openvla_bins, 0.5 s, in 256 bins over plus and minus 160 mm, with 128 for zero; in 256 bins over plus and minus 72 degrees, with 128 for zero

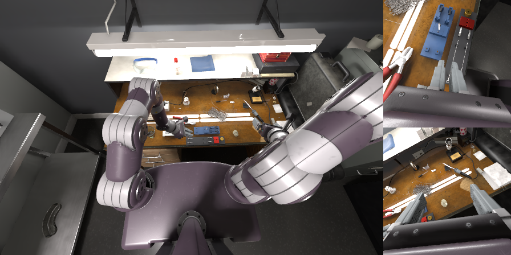R 354 -18 678, 15 -39 91, 96 26 -4, 94. L -10 40 893, 64 28 71, 15 87 -47, 15. Base. Camera 867, 0 -47 -88

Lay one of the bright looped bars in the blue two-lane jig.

128 128 128 128 128 128 255 136 138 133 128 132 137 40 128 128 128
